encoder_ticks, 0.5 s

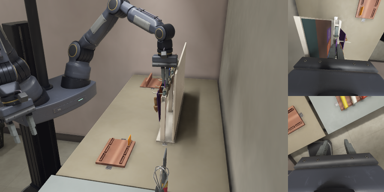R joints 5 8 -24 123 -14 28 -21, 366 -370 222, 25 0 -97, 1 -100 0, 54. L joints -4 41 0 67 -22 72 -58, 588 222 290, 4 1 -100, -93 -37 -4, 4. Torso joints 567. Base. Camera 1155 -794 717, -51 76 -40, 83 56 0
2108,2136,1772,3451,1888,2361,1812,54,2005,2519,2051,2815,1800,2862,1391,4,567,0,0,2048

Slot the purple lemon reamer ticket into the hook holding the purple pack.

2108,2136,1771,3451,1888,2361,1813,54,2005,2519,2051,2816,1800,2862,1392,21,567,0,0,2048
